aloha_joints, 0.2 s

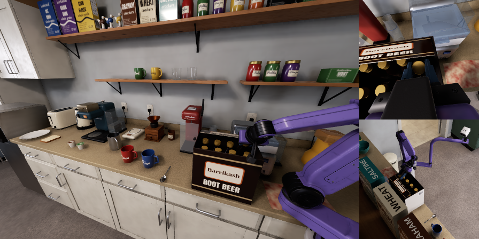R joints -9 -31 -29 142 -52 71 102, 353 -5 262, 53 -53 -66, -68 -73 4, 30. Camera 63 497 566, 83 -43 -36, -46 -89 0
[-0.154, -0.538, -0.509, 2.483, -0.905, 1.240, 1.775, 0.32]

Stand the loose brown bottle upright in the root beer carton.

[-0.119, -0.516, -0.493, 2.487, -0.885, 1.190, 1.809, 0.00]
